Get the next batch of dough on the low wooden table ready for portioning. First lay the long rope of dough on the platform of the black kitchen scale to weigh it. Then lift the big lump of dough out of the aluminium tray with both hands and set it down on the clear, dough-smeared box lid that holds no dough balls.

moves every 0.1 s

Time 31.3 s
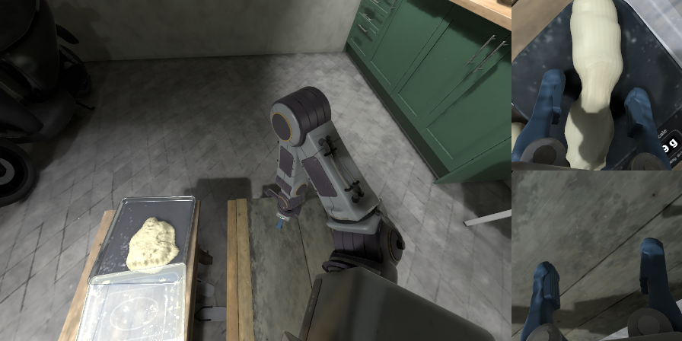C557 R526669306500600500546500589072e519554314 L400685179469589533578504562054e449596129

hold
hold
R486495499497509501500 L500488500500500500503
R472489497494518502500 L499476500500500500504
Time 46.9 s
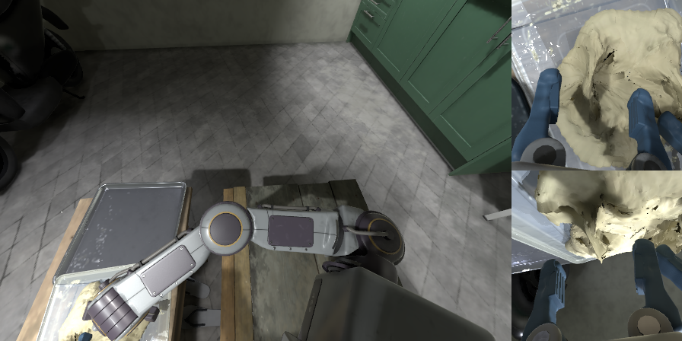C557 R406638239435576497507502400061e487579274 L396638216447581527546501589060e440571150

R538454502 L534455482499500499500
R541460503 L536461482
R535467503 L532469484
R527475503 L525476487
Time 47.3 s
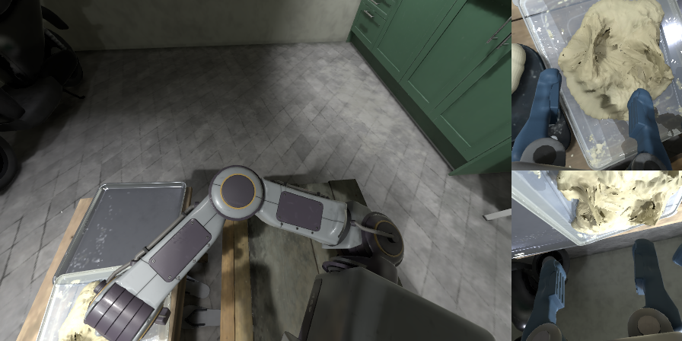C557 R419623240434575497507502400061e491568284 L408624211447581527546501589060e445564142

R516485501 L514486491
hold
hold
hold
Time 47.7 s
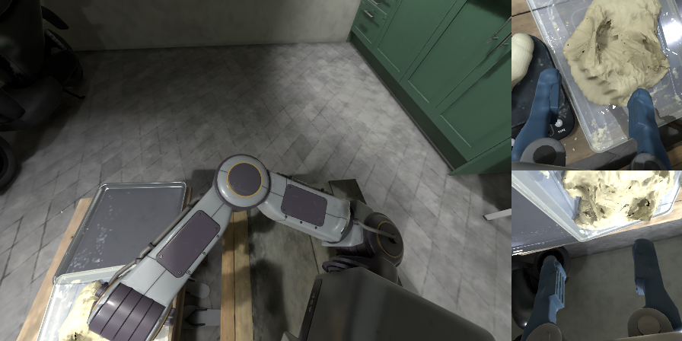C557 R423620240435576497507502400061e492565286 L411620208448581526546501589060e447563140

hold
L501500500
hold
hold
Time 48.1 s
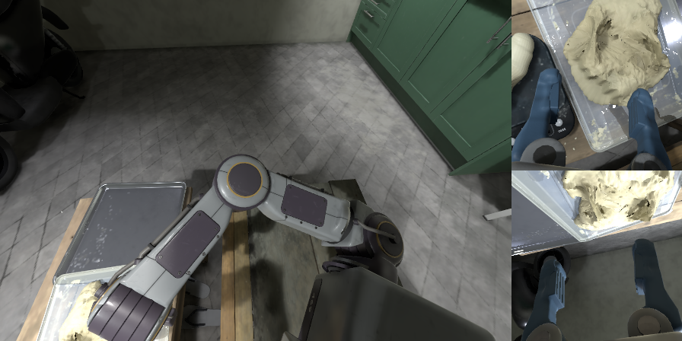C557 R423620240435576497507502400061e492565285 L411620208448581526546501589060e447562140

hold
hold
hold
hold
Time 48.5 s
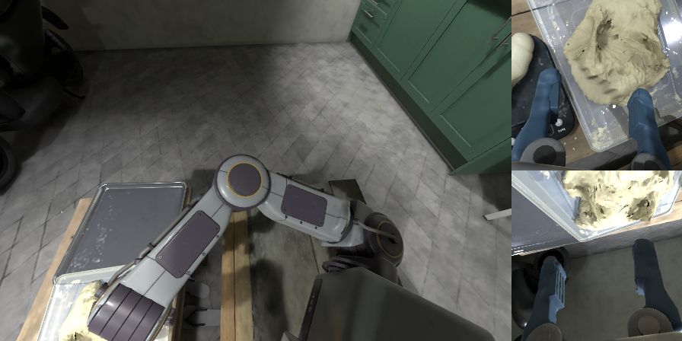C557 R423620240435576497507502400061e492565285 L411620208448581526546501589060e447562140

hold
hold
hold
hold
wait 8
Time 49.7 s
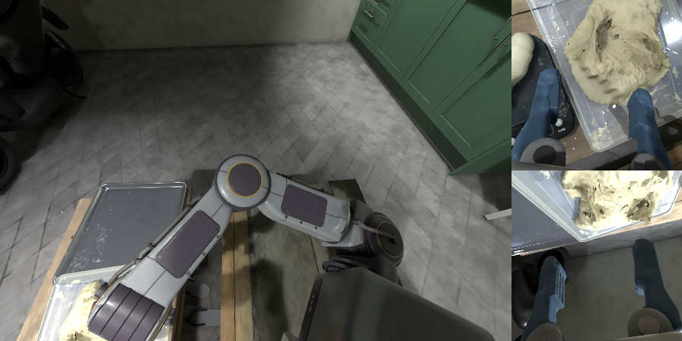C557 R423620240435576497507502400061e492565285 L411620208448581526546501589060e447562140

hold
hold
hold
hold
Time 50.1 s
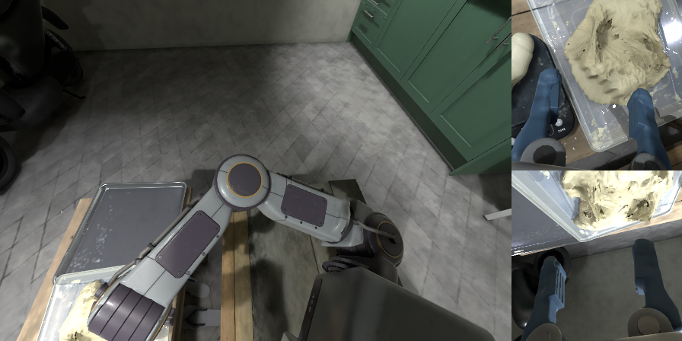C557 R423620240435576497507502400061e492565285 L411620208448581526546501589060e447562140

done
